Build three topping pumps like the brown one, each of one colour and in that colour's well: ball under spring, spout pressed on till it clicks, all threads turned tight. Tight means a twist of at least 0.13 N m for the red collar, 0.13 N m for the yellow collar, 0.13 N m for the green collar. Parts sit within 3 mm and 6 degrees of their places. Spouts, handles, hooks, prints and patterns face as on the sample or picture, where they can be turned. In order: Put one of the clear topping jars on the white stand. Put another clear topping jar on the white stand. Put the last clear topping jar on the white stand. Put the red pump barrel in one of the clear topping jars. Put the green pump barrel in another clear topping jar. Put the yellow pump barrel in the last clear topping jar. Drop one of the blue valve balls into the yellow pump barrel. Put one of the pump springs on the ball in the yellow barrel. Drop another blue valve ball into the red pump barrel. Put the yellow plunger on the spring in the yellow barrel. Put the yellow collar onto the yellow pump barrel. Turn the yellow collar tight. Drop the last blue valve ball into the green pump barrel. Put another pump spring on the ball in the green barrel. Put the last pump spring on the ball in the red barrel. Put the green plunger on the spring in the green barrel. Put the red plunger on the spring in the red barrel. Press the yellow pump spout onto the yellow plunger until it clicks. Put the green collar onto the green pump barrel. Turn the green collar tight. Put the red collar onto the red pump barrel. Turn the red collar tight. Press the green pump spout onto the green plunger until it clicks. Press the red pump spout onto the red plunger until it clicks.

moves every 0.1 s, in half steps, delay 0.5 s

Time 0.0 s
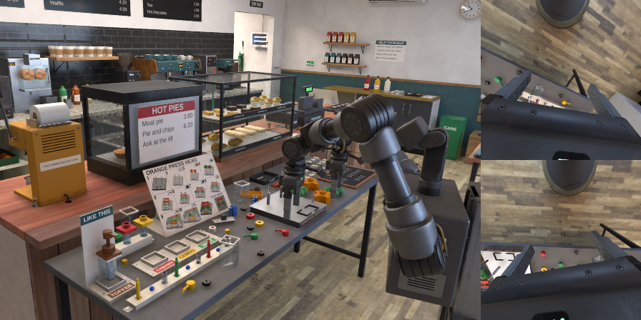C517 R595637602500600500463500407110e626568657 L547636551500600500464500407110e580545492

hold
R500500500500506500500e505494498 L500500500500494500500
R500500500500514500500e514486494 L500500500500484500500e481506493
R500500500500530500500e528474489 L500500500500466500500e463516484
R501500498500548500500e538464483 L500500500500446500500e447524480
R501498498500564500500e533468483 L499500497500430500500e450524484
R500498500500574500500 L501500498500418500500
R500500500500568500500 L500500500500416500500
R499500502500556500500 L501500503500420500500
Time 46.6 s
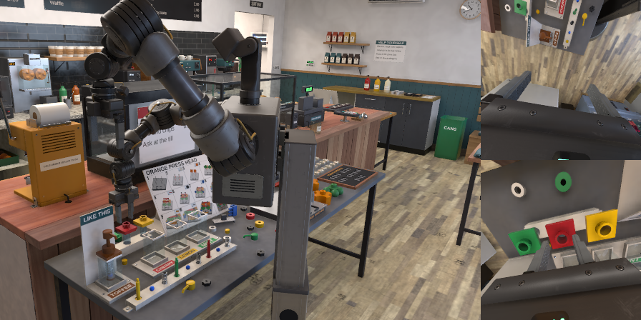C517 R390680617500600500560500580045e423578657 L408577526500600500581500441110e443496472

R500512500
hold
hold
R500498500500500500479
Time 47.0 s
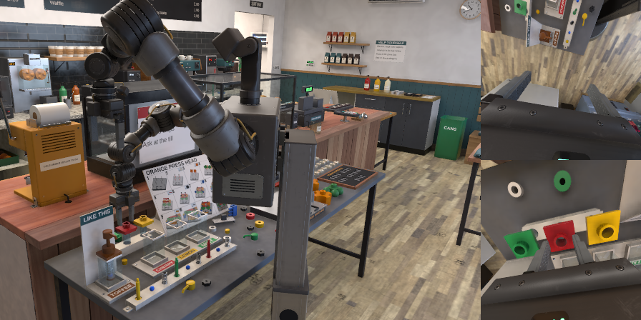C517 R391684617500600500560499580045e423581657 L408577526500600500581500441110e443496472

hold
hold
hold
R500498500
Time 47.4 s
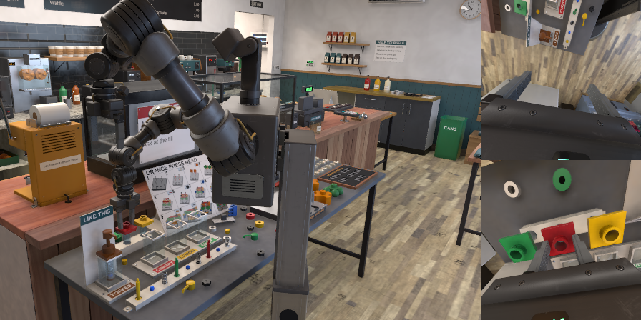C517 R391687617499600500561500579045e423583657 L408577526500600500581500441110e443496472

R500488500
R500474500
R500452500
R503436499
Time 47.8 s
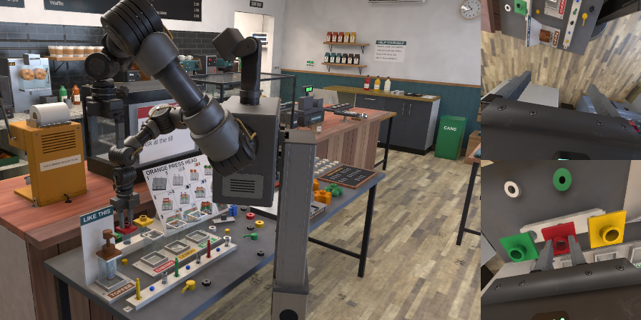C517 R391686617500600500561500579029e423583657 L408577526500600500581500441110e443496472

R501424498
R503420499
R505410498e504434513
R511400492e505428507
R525404481e507432508
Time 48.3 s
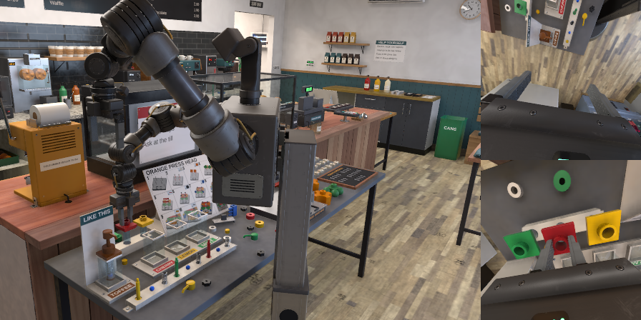C517 R391680617499600500561500579029e423578659 L408577526500600500581500441110e443496472

R542424470e505448503
R566454455e501458489
R582478445e496466478
R593494435e490480470
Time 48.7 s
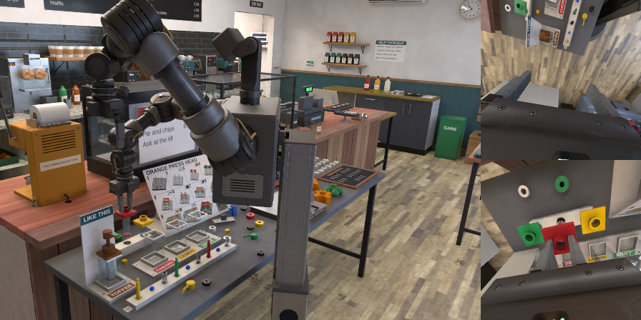C517 R391667617499600500561500579029e424570661 L408577526500600500581500441110e444496472

R593498435e487492464
R587506439e484504456
R576518447499500497500e483514453
R553540462
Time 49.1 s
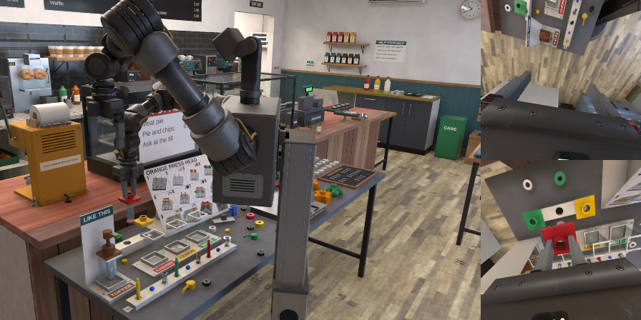C517 R399651612499600500561501579029e425558661 L408577526500600500581500441110e443496472

R531560478
R513566493
R503560499
R500544500
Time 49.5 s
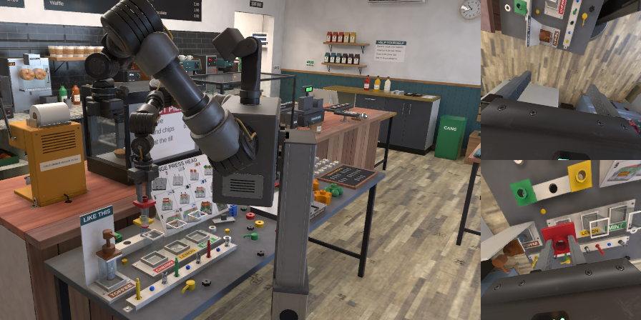C517 R416651600499600500561500579029e423556654 L408577526500600500581500441110e443496472

R500530500
R502516501
R500510500
R500506500
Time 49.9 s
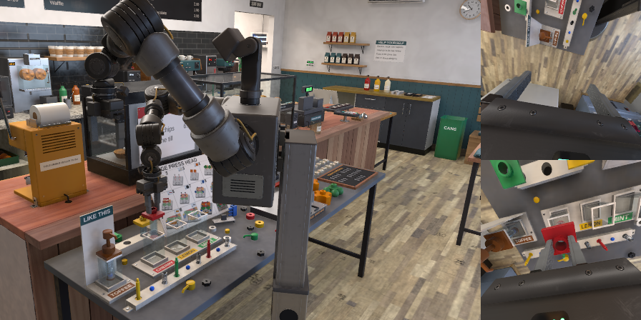C517 R424661595500600500561500579029e420564648 L408577526500600500581500441110e444496472

hold
hold
hold
hold
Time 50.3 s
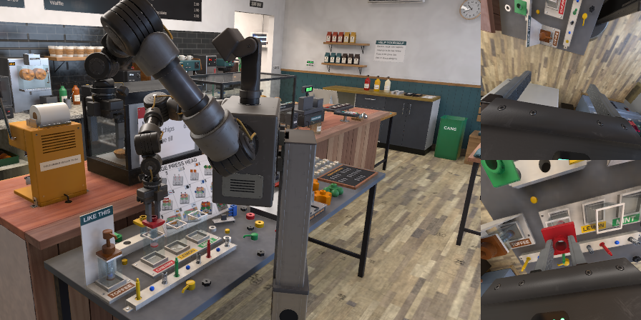C517 R424668595500600500561500579029e420570648 L408577526500600500581500441110e444496472

hold
hold
R500500500
hold
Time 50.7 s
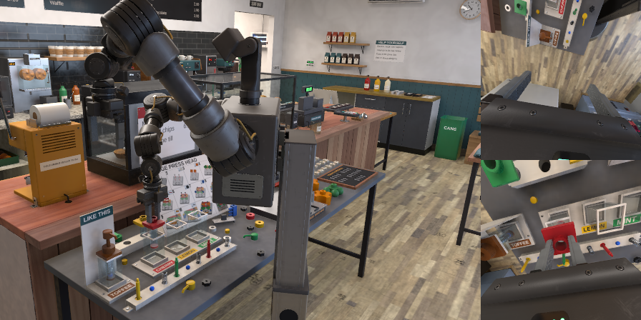C517 R424668595500600500561500579029e420571648 L408577526500600500581500441110e444496472

hold
R500510500
R501520498
R501534498
R498538499
R500536500
R500526500
R500520500
R500514500
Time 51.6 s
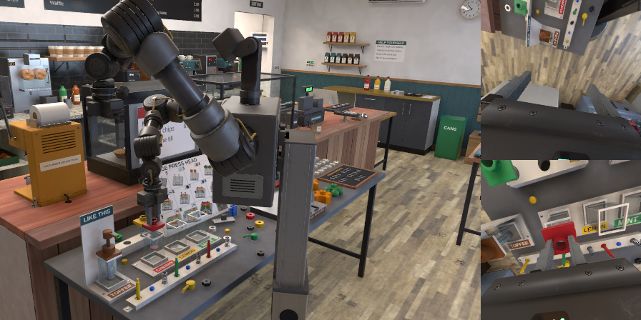C517 R424671594500600500561500579029e420572648 L408577526500600500581500441110e444496472

R500508500
hold
hold
R502502501500498500514
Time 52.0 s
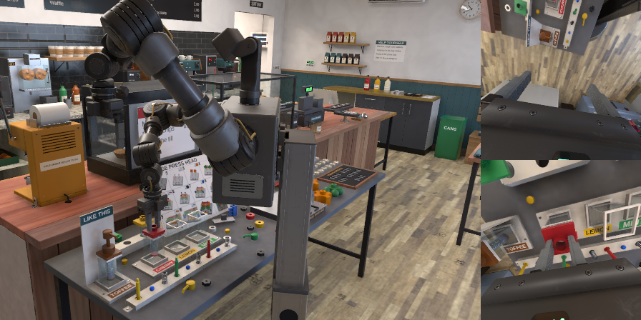C517 R424677594500600500561500579029e420578647 L408577526500600500581500441110e444496472

hold
R500502500500498500500
hold
hold
hold
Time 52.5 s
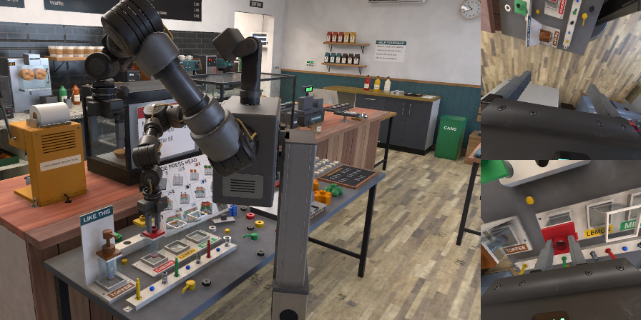C517 R423679594500600500561500579029e420579647 L408577526500600500581500441110e444496472

hold
hold
R502494501
R502486501
R500472500
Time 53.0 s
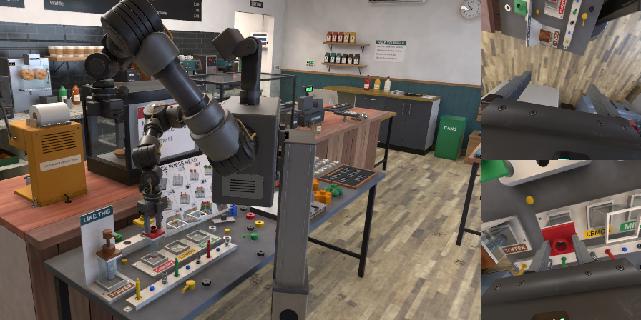C517 R423679594500600500560500580043e420579647 L408577526500600500581500441110e444496472

R500464500e498468499
R500466500e498468499
R500476500e499476502
R500488500
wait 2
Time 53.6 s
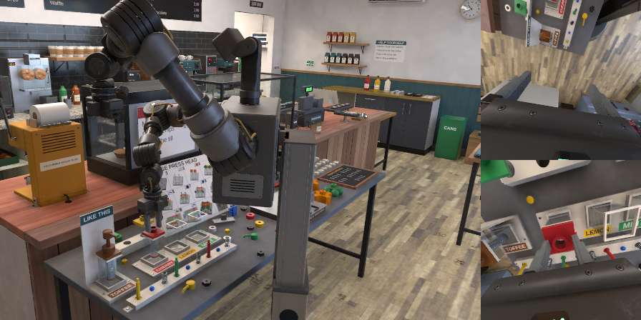C517 R424677594500600500560500580043e420578647 L408577526500600500581500441110e444496472

hold
B499500497
B497500488
B494500474
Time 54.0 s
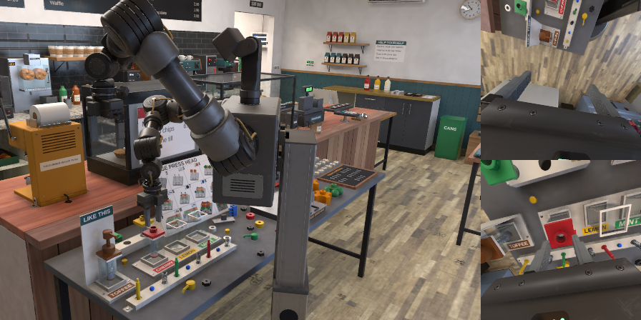C517 R423671594500600500560500580043e420573647 L408577526500600500581500441110e443495472

L503498504 B491500459
B488501446
R504500506 L503498508 B485501436
B484501430
B483501426
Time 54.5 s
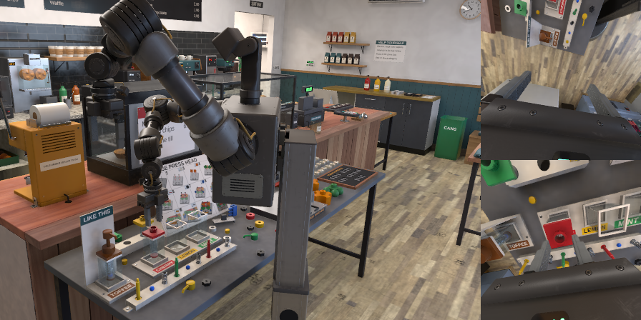C517 R424671595500600500561500579043e421573648 L407577527500600500580500440110e443495473

B482501423
L501500498 B481501422
B482501426
B484501431
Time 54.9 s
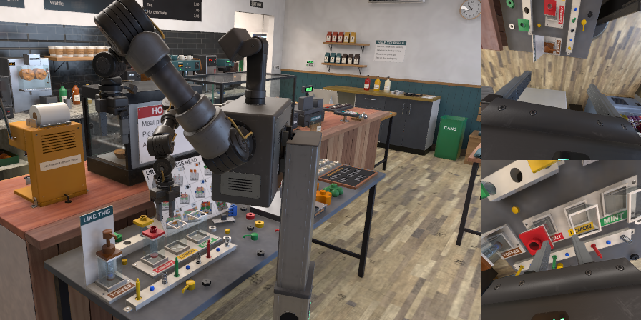C517 R435672608500600500572500569043e440573661 L409577543500600500570500429110e436495484

B486501440
B489501450
L496502496 B491501462
B494500477
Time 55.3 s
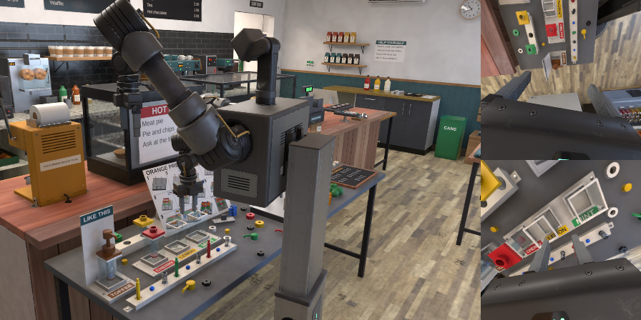C517 R456672625500600500585500552043e472573675 L416577567500600500553500415110e429495503

R497500496 L496500496 B497500490
R497500496
R496500498 L497500496
hold
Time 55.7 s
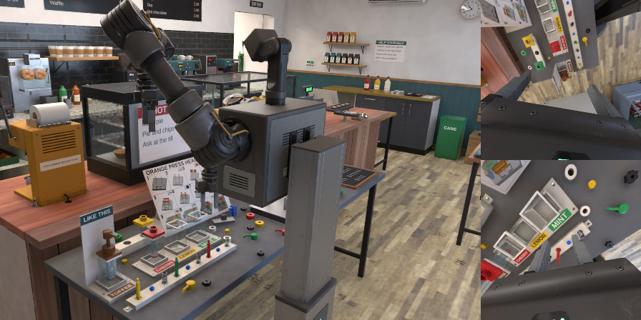C517 R475671634500600500593500536043e500573681 L426576585500600500537500407110e427495520

L500500500
hold
hold
hold
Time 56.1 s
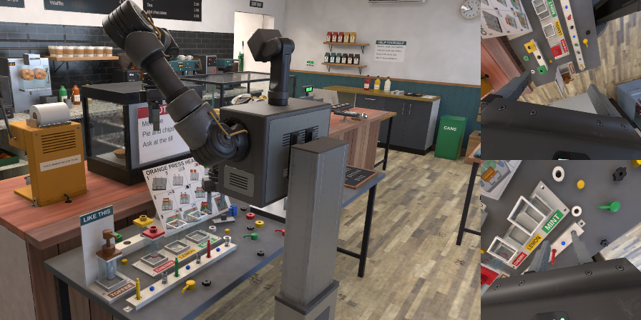C517 R480671635500600500595500532043e506573681 L428576588500600500533500406110e427495524

hold
hold
hold
R510504507500494500500 L495510502500494500500
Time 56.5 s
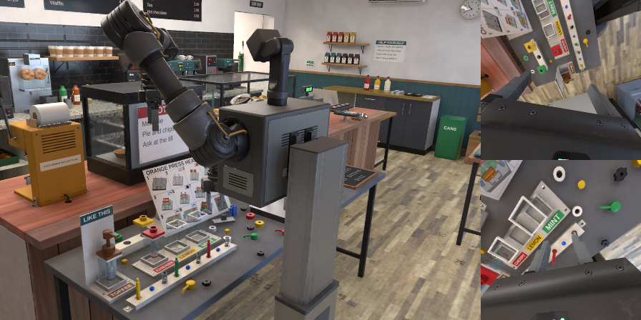C517 R480672636500600500595500532043e506573681 L428577588500600500533500406110e427495523

R520510517500486500500 L489524504500484500500
R537522537500474500500 L475550505500468500500
R552534553500462500500 L463574511500454500500
R565542567500452500500 L453592514500444500500
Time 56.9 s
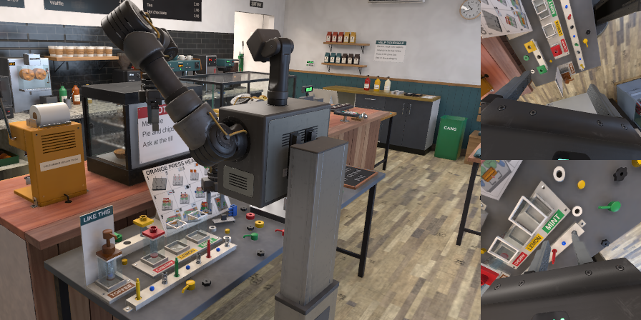C517 R480671636500600500595500532043e506573681 L428577588500600500533500406110e427495523

R573544573500446500500 L450600515500438500500
R578546576500442500500e592518553 L448604514500436500500
R578546576500442500500e597522547 L449604512502434501500
R576546575500442500500e608532544 L447604511502434501500
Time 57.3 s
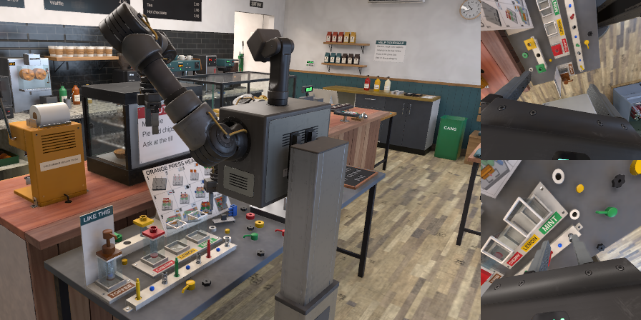C517 R483673639500600500592500540043e509574684 L426581588500600500542500409110e424498525

R578546576500442500500e615536538 L445606510502434501500e449586526
R577548573500442500500e617538530 L446606513500436500500e452592525
R576546575500442500500e618530524 L446604513500436500500
R576546575500444500500 L446602513500436500500
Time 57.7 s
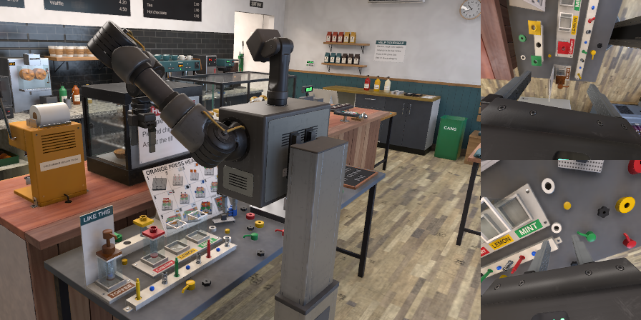C517 R496682652500600500573500569043e525579694 L416600591500600500574500433110e413510531

R573544573502444501500e601520509 L449604512502434501500
R563540561502452501500e586520503 L449604512501434503500
R550536548500462500515e564520499 L447604511501436503500
R533530532500474500500e537512498 L445604515500436500500
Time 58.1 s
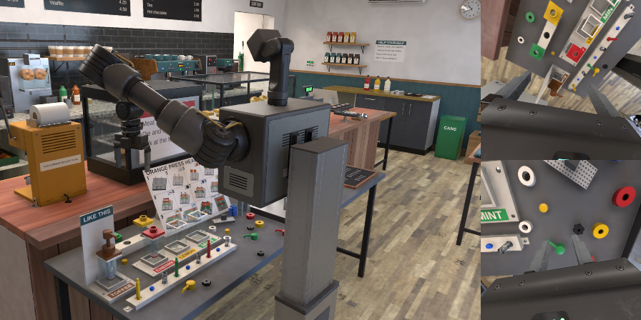C517 R511691666500600500542500591043e546585701 L406620593500600500596500471110e404526536

R520524519500484500500 L445604515500436500500
R509518509500492500500 L445604515502434501500
R503512504 L448602514502436501500
R500508500 L456588511502446501500
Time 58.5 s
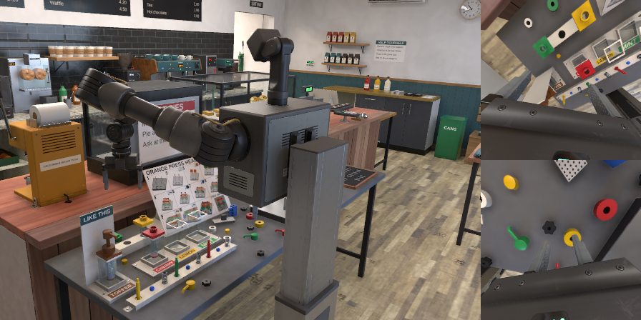C517 R525700680500600500507500600043e566589703 L396641596500600500599500515110e398542541

L467572508502460501460
R501502498 L478550507502474501460
L488536505502484501460
L495522502
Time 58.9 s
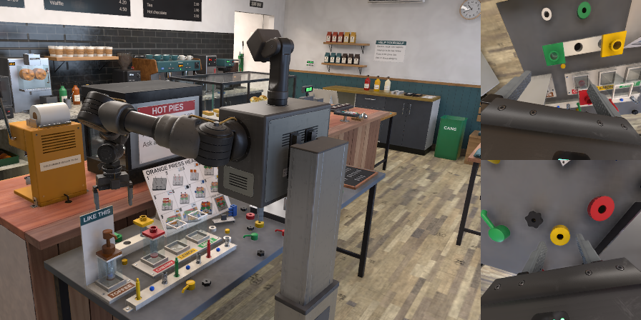C517 R530705685500600500494500600058e571591703 L385661598500600499583500555110e396559547

L500514500
L500506500500500500460
L500504500500500500460
L500502500500500500466
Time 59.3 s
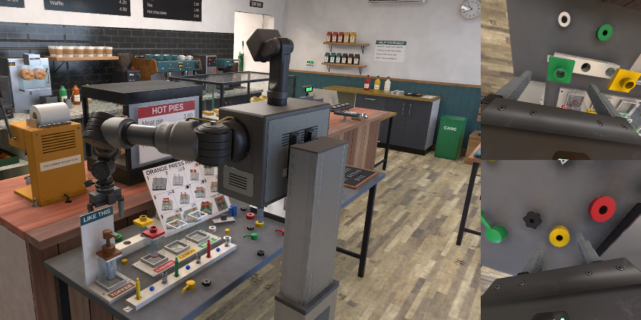C517 R530706685500600500494500600058e570592703 L378677600501600500562500578110e398575551

hold
hold
hold
L501506498
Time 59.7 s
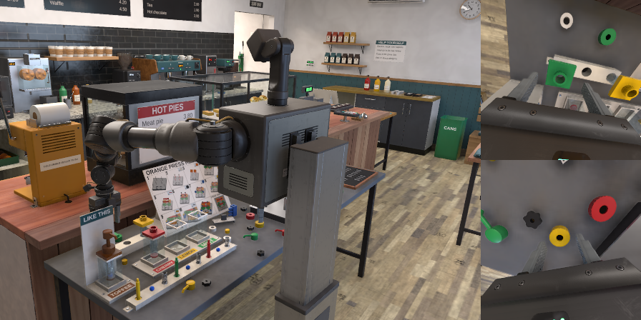C517 R530706685500600500494500600058e570592703 L378679600500600500561500579079e398576552

L501514498
L502524496
L501528498499500502500
L501528498
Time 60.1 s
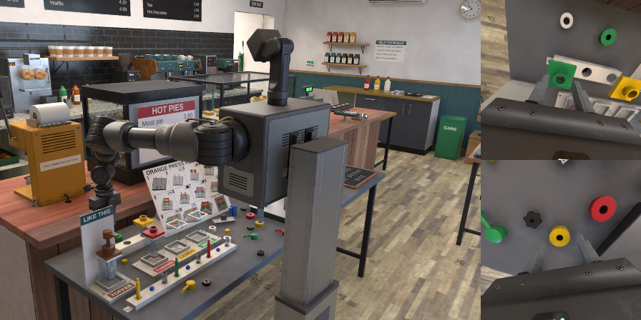C517 R530706685500600500494500600058e570592703 L378680600500600500561500579045e398576552

L500520500e504524502
L501512498
hold
hold
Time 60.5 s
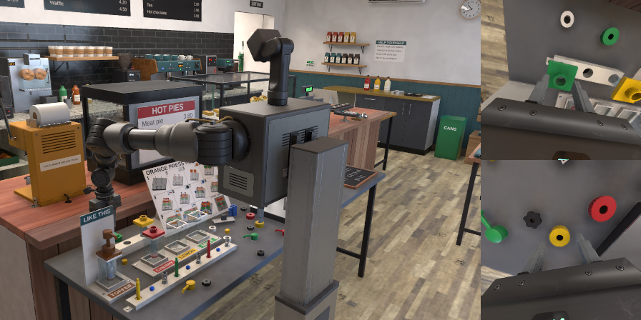C517 R530706685500600500494500600058e570592703 L378683600500600500561500579045e398578552

L500500500500500500479
hold
hold
hold
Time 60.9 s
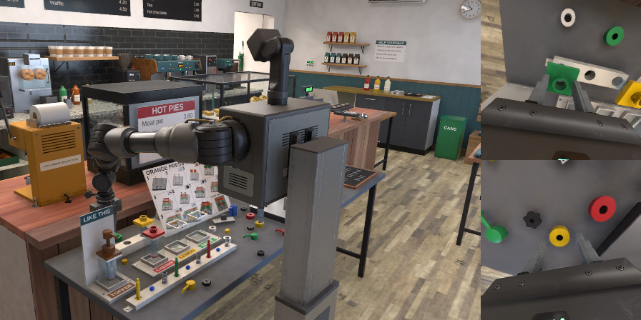C517 R530706685500600500494500600058e570592703 L378686600500600500561500579045e399582553

hold
hold
L500498500
L500486500
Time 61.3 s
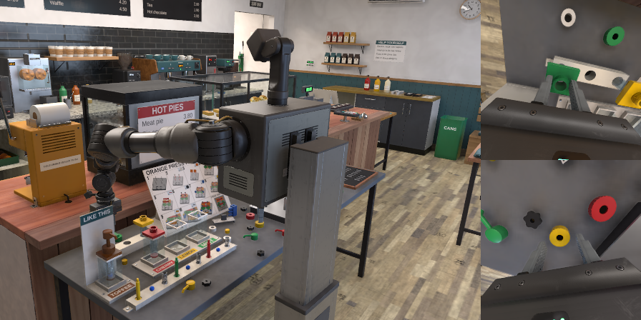C517 R530706685500600500494500600058e570592703 L378686600500600500561500579029e399582553

L500472500
L500448500
L502430501
L511420505
L526422511
L550424525
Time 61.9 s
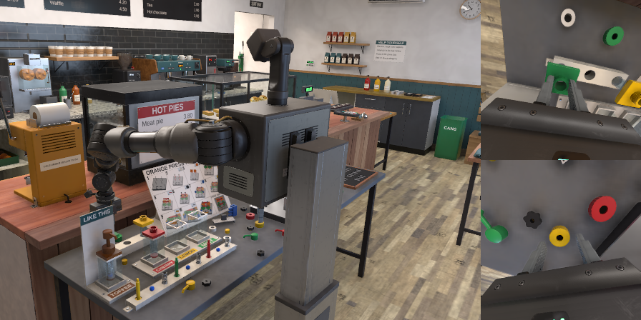C517 R530706685500600500494500600058e570592703 L378685600500600500561500579029e399582552

L570424535
L583426544
L589430545
L595444548
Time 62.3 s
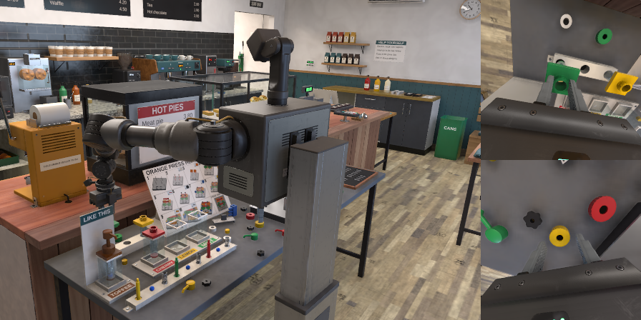C517 R530706685500600500494500600058e570592703 L379672600499600500561500579029e397574550

L600458551
L603478553e534486557
L606490556e543482566
L606498556e550480570
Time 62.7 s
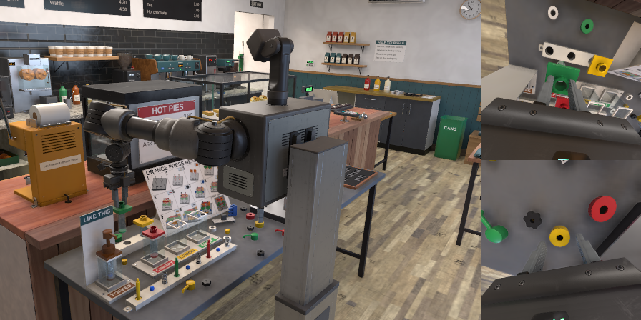C517 R530706685500600500494500600058e570592703 L392658607499600500561500579029e398564551

L607500554e555488573
L611500556
L609500555
L607500554501500498500
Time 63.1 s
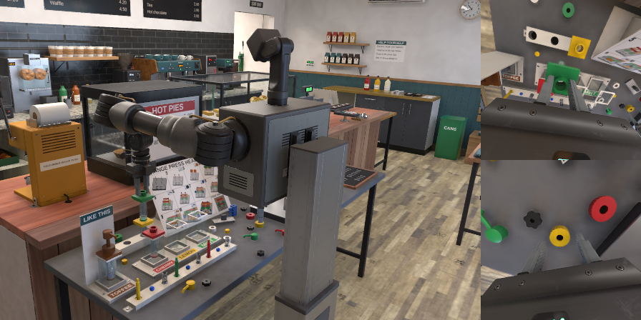C517 R530706685500600500494500600058e570592703 L411651617499600500561501579029e402559560

L605502553
L601502553
L595508548
L571530536
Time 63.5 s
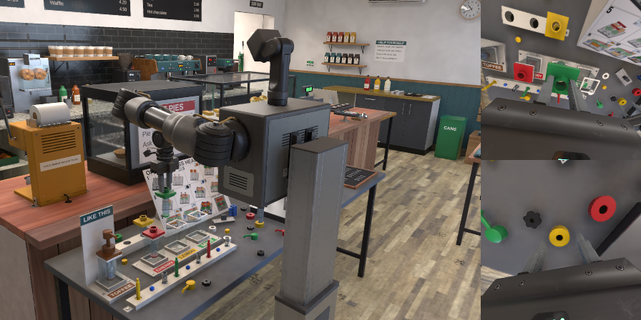C517 R531706685500600500494500600058e570592703 L435651630499600500561501579029e416557577

L548554524
L521568511
L505566503
L498550499
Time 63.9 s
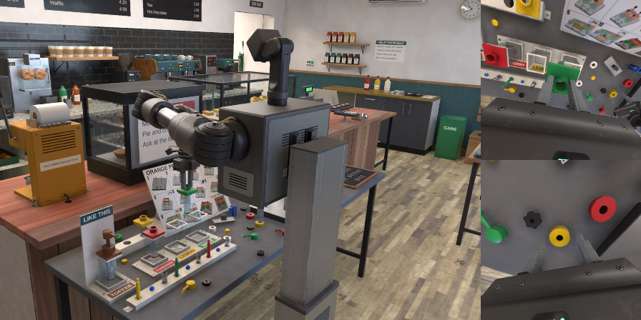C517 R530706685500600500494500600058e570592703 L452651639500600500561500579029e425559586

L496534498
L500520500
L500512500
L500506500
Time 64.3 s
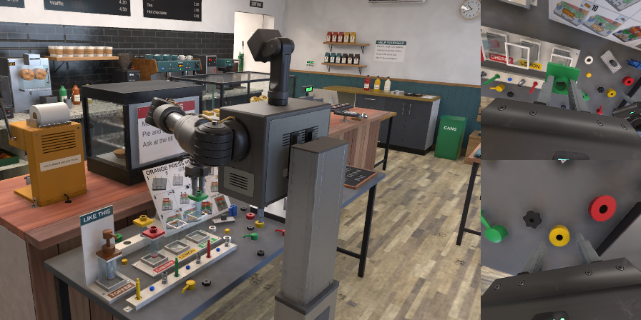C517 R531706685500600500494500600058e570592703 L461661643500600500561500579029e435566593

L501504498
L501502498
hold
hold
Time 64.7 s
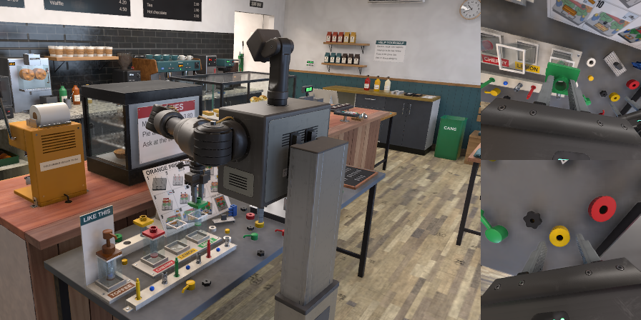C517 R530706685500600500494500600058e570592703 L461668643500600500561500579029e435572594

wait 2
L498510499
L499520497
L497532496500498500500
L499536497
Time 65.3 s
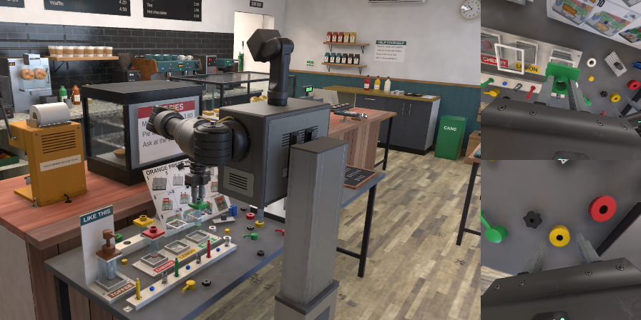C517 R531706685500600500494500600058e570592703 L461668643500600500561500579029e435573594

L498534499
L501528498
L500520500e507506504
L500514500
L500508500
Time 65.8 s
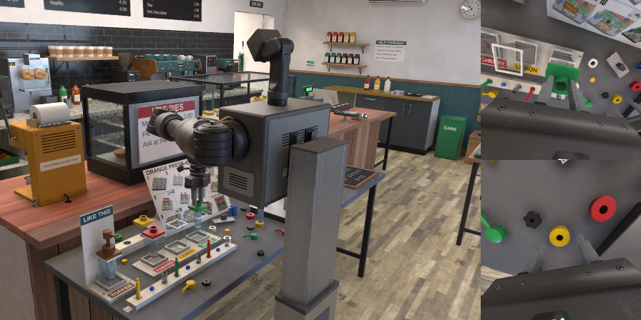C517 R530706685500600500494500600058e570592703 L461672642500600500561500580029e436575594

hold
hold
L501502498500500500514
L501502498500498500500
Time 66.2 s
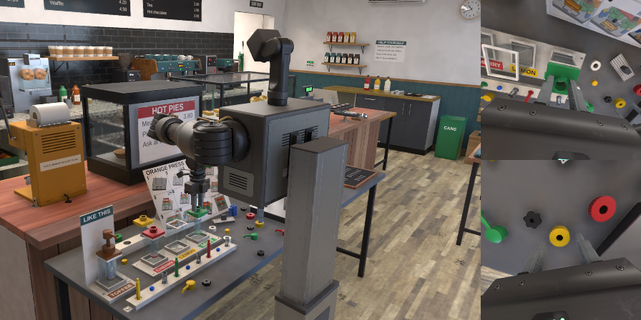C517 R530706685500600500494500600058e570592703 L460678642500600500560500580029e437579594

hold
hold
hold
hold
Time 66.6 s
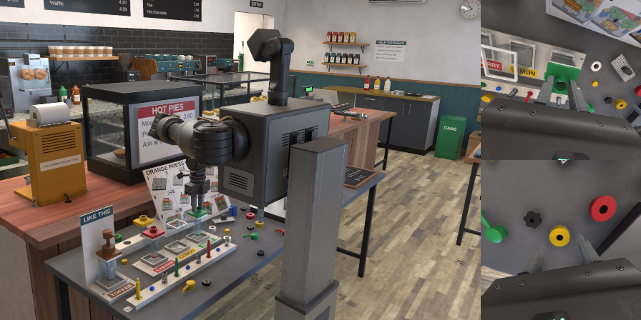C517 R531706685500600500494500600058e570592703 L460678642500600500560500580029e437579595

hold
L498486499
L497472501500500500503
L489456499
L478454495
L448468492
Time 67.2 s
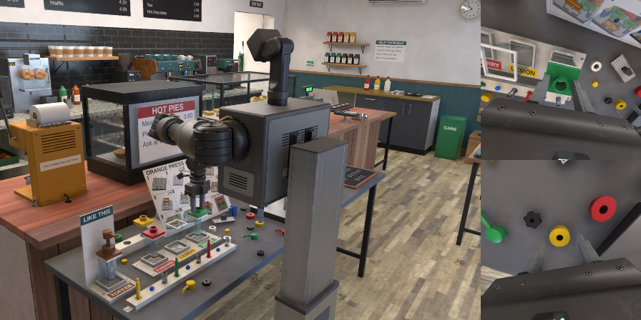C517 R530706685500600500494500600058e570592703 L461679642500600500559500580043e437579594

L420490486
L395506482
L386514482
L381514482500502500500
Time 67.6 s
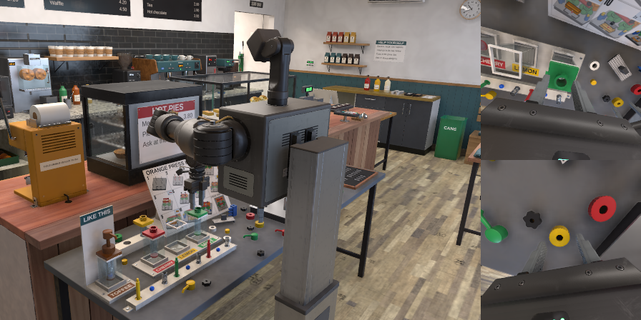C517 R531706685500600500494500600058e570592703 L459673642500600500559500580046e436576594

L379516481
L379514481
L384514481
L395514482
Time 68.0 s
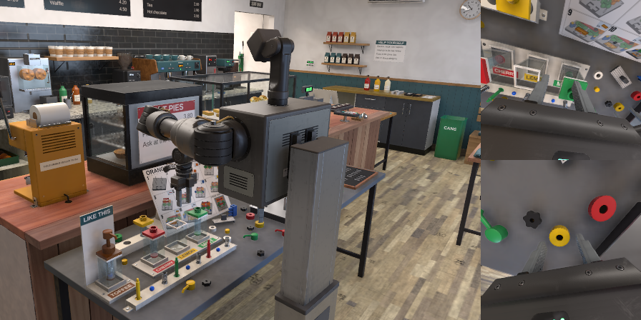C517 R531706685500600500494500600058e570592703 L444671640500600500559500580046e428573589

L412514487
L439516492
L462516494
L483516498
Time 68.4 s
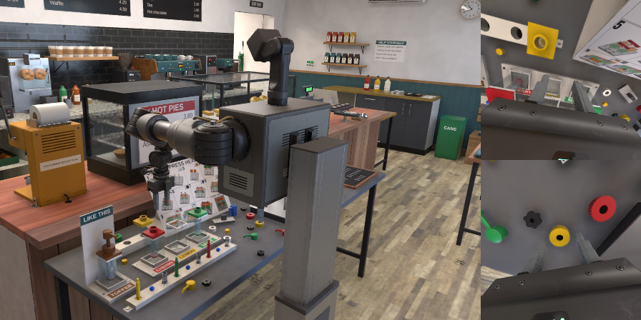C517 R531706685500600500494500600058e570592703 L418674636500600499560500580046e420575582

L492512498
L498508499
L498506499
hold
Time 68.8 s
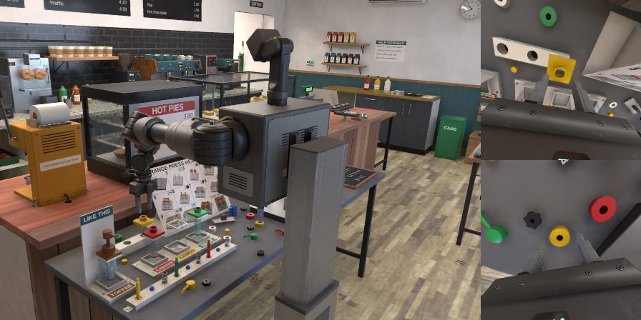C517 R530706685500600500494500600058e570592703 L405677634500600500560500580046e419577581

hold
hold
L502506501
L504514502500502500500
